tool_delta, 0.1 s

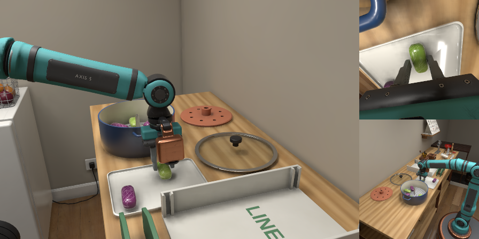R -59 483 793, 2 100 -8, 97 0 25, 40. Camera 1381, -1 39 92, 100 2 0

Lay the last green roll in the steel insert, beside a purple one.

R501500512500500500498
